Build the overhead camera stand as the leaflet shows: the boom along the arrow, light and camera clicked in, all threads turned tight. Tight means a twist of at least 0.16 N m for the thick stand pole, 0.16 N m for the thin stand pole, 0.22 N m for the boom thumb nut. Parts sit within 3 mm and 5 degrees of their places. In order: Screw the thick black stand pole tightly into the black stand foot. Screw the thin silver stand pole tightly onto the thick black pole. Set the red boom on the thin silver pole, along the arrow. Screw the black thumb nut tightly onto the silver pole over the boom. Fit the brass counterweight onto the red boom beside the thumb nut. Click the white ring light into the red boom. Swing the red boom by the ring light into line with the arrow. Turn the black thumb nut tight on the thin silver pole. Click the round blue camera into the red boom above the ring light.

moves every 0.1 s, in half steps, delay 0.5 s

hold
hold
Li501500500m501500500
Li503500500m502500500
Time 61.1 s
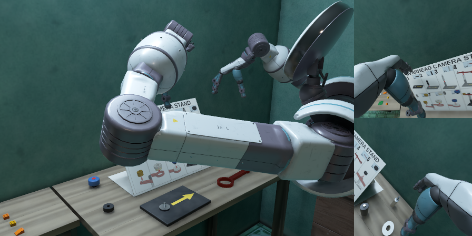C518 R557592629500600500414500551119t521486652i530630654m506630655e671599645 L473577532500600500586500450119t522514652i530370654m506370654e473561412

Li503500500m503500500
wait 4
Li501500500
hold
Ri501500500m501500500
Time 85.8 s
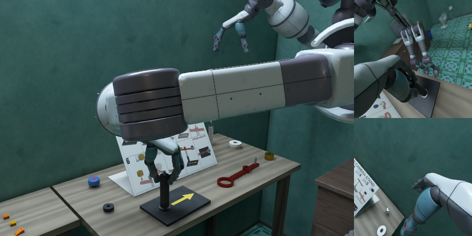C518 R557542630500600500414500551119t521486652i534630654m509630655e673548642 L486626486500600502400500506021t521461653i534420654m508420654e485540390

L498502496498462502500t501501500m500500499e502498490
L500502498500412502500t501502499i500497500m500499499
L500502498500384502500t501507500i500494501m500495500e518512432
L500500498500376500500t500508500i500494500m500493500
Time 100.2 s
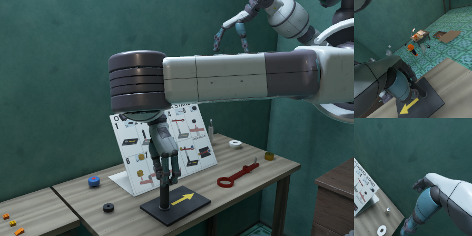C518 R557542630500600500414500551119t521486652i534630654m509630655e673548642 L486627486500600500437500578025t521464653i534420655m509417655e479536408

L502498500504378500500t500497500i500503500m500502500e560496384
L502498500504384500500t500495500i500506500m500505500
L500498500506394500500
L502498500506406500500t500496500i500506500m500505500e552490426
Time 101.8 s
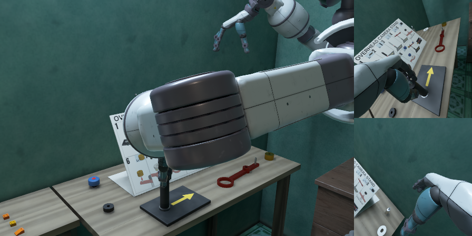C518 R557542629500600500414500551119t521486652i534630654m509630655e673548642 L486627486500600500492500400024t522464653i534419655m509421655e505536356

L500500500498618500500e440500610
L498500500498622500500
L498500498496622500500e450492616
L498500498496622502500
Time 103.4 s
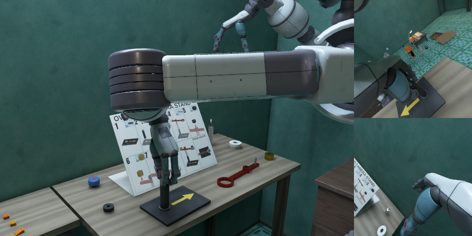C518 R557542630500600500414500551119t521486652i534630654m509630655e673548642 L486627487500600500443500582025t520465653i534420655m509419655e479536409

L502500500504374500500t500498500i500502500m500501500e558500384
L500500500504380500500t500496500i500506500m500504500
L500498500504388500500m500505500e562490398
L502498500504400500500t500497500i500506500
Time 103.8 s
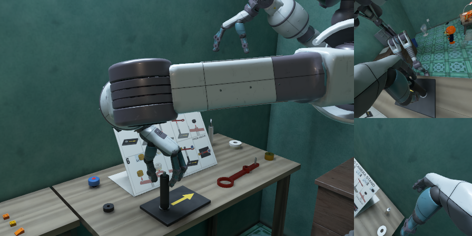C518 R557542630500600500414500551119t521486652i534630654m509630655e673548642 L486627487499600499401499513040t521472653i534412655m509411654e483538394

L502498500506412500500t500497500i500506499m500505500
L502498502506424500500i500501499m500505500
L502498500504434500500t500497500m500505500e530492464
L500496502504454500500t500497500i500499500m500505500
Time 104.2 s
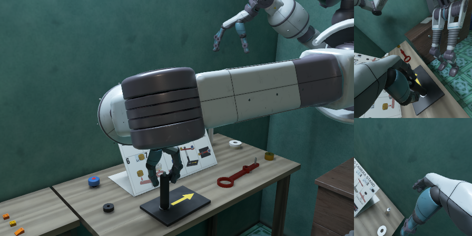C518 R557542629500600500414500551119t521486652i534630654m509630655e673548642 L486627486499600498426498433037t521470653i534414655m509412654e494538372

L500498502504478500500t500497500i500499500m500501500
Lt500500501i500499501m500499500
Lt500497499i499501500m500502499
Lt501494498i499503499m500504498
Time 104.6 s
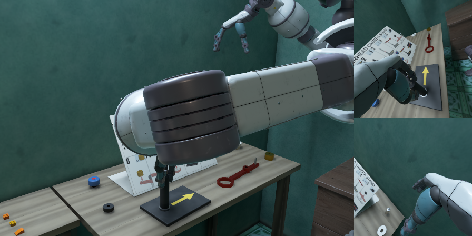C518 R557542629500600500414500551119t521486652i534630654m509630655e673548642 L486627486500600499479499402028t522467653i534419654m509419654e503537359

L500500500500516500500m500504499
L500500502500540500500t500493498i500503499m500504499
L500500502500562500500t500492499i500503500m500505499
L500500504498572500500t500490498i500504499
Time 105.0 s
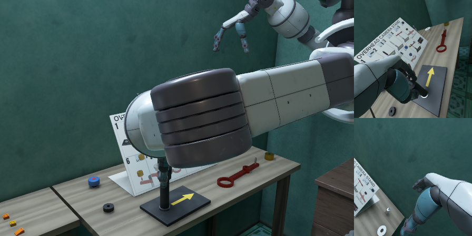C518 R557542629500600500414500551119t521486652i534630654m509630655e673548642 L486627486500600500499500400026t521465653i534418654m509421655e505536356

L500500504498582500500t500488497i499505499m500506498e456506560
L500500504498594500500t500487497i499506499m500507498
L500500504500606498500t500485496m500507497e442504592
L502500504498616498500t500485496i499507498m499508497
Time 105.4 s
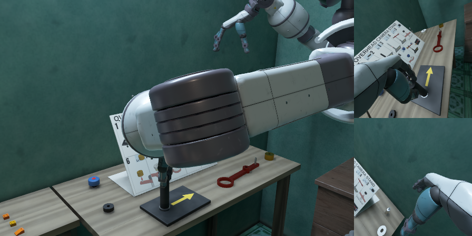C518 R557542629500600500414500551119t521486652i534630654m509630655e673548642 L486627486500600500487500401023t522464652i533419654m509422654e504536357

L502500504498622500500e440498618
L502500502496622500500
L502500502496622500500e454492618
L504500502496622502500
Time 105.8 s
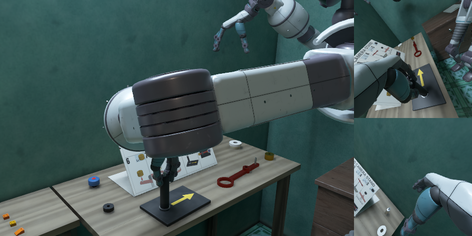C518 R557542629500600500414500551119t521486652i534630654m509630655e673548642 L486627486499600500435500424021t522463653i533420654m509423654e496538368

L504500500496624502500t500492498i500503499m500504499e472484596
L504500500496624502500t499500500i500501500m500499500
L502498500496598502500t499500500i500499500e486482558
L502500500498550502500t500501500m500499500
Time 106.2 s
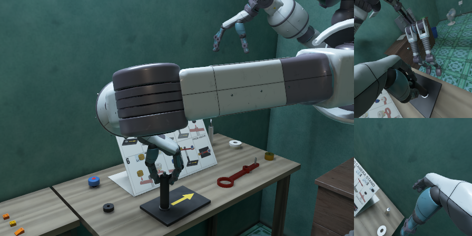C518 R557542629500600500414500551119t521486652i534630654m509630655e673548642 L487627487500600502400500497021t522463653i533420654m508424654e485538389

L500500498498488502500i500499500m500499500
L498500496498430502500t500501500i500499500m500498500e508508466
L496502496500392502500t500505500i500495500m500495500
L496500496500378502500t500508500i500493500m500490500e522512418
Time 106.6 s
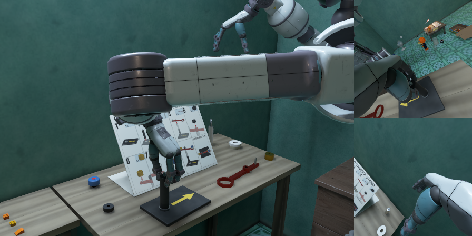C518 R557542630500600500414500551119t521486652i534630654m509630655e673548642 L487627487501600501433500574022t523464653i534420654m508423655e479536407

L498502496500374500500t499506500
L496498496502374500500t499502500i500498500m501495500e538504394
L498500496502376500500
L500500498502376500500e556496380
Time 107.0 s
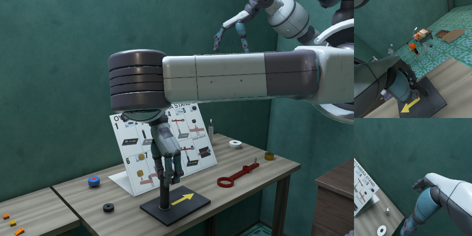C518 R557542630500600500414500551119t521486652i534630654m509630655e673548642 L488627487500600500434500575026t522466653i534418654m508422654e479536408

L502502498502380500500t500495500i500502500m500503500
L500498498504386500500t500494500i500504500m500505500
L502500498504398500500t500494500e558492410
L500500498504410502500t500495500i500504500m500505500
